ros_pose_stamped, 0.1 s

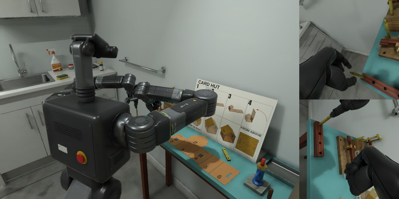R 458 -48 114, 16 -31 -94, 90 44 1, 0, tips 21 44 80, 17 48 125, 6 44 74, -10 40 66, -22 39 60. L 511 122 116, 0 0 -100, -89 -46 0, 13, tips 15 -27 125, 15 -67 126, 6 -44 75, -10 -40 66, -21 -39 59. Base. Camera -357 -504 623, 78 47 -41, 50 -87 -5
right_pose: {position: {x: 0.4582, y: -0.0479, z: 0.1140}, orientation: {x: 0.521, y: 0.835, z: -0.089, w: 0.151}}
right_gripper: {position: 0.0000}
right_thumb: {thumb_x: 0.0209, thumb_y: 0.0442, thumb_z: 0.0801}
right_index: {index_x: 0.0171, index_y: 0.0481, index_z: 0.1246}
right_middle: {middle_x: 0.0061, middle_y: 0.0436, middle_z: 0.0743}
right_ring: {ring_x: -0.0098, ring_y: 0.0403, ring_z: 0.0665}
right_little: {little_x: -0.0219, little_y: 0.0386, little_z: 0.0601}
left_pose: {position: {x: 0.5111, y: 0.1219, z: 0.1162}, orientation: {x: -0.855, y: 0.519, z: 0.000, w: 0.001}}
left_gripper: {position: 0.0128}
left_thumb: {thumb_x: 0.0151, thumb_y: -0.0273, thumb_z: 0.1247}
left_index: {index_x: 0.0151, index_y: -0.0666, index_z: 0.1257}
left_middle: {middle_x: 0.0064, middle_y: -0.0436, middle_z: 0.0746}
left_ring: {ring_x: -0.0099, ring_y: -0.0402, ring_z: 0.0659}
left_little: {little_x: -0.0209, little_y: -0.0389, little_z: 0.0593}
base: {forward: 0.0000, left: 0.0000, turn_left: 0.000}

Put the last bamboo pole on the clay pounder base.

right_pose: {position: {x: 0.4584, y: -0.0480, z: 0.1138}, orientation: {x: 0.521, y: 0.835, z: -0.089, w: 0.151}}
right_thumb: {thumb_x: 0.0209, thumb_y: 0.0443, thumb_z: 0.0802}
right_index: {index_x: 0.0171, index_y: 0.0485, index_z: 0.1246}
right_middle: {middle_x: 0.0061, middle_y: 0.0436, middle_z: 0.0742}
right_ring: {ring_x: -0.0097, ring_y: 0.0399, ring_z: 0.0666}
right_little: {little_x: -0.0223, little_y: 0.0385, little_z: 0.0608}
left_pose: {position: {x: 0.5112, y: 0.1218, z: 0.1040}, orientation: {x: -0.855, y: 0.519, z: 0.000, w: 0.002}}
left_gripper: {position: 0.0130}
left_thumb: {thumb_x: 0.0151, thumb_y: -0.0271, thumb_z: 0.1247}
left_index: {index_x: 0.0150, index_y: -0.0664, index_z: 0.1258}
left_middle: {middle_x: 0.0056, middle_y: -0.0435, middle_z: 0.0742}
left_ring: {ring_x: -0.0100, ring_y: -0.0396, ring_z: 0.0662}
left_little: {little_x: -0.0206, little_y: -0.0389, little_z: 0.0594}
base: {forward: -0.0001, left: 0.0000, turn_left: 0.000}
